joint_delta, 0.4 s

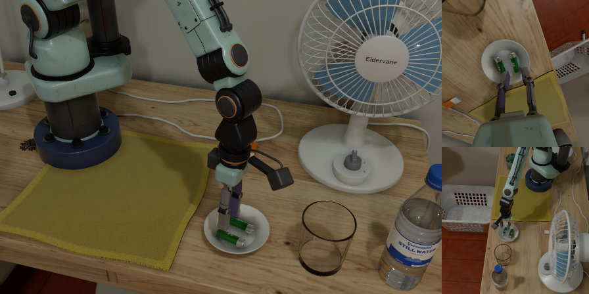R joints -24 44 -3 103 3 33 -10, 377 132 69, 4 -6 -100, 50 -86 7, 24. Camera 776 -133 582, -67 41 -62, 51 86 2

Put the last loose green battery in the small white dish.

R511395503554486553495565
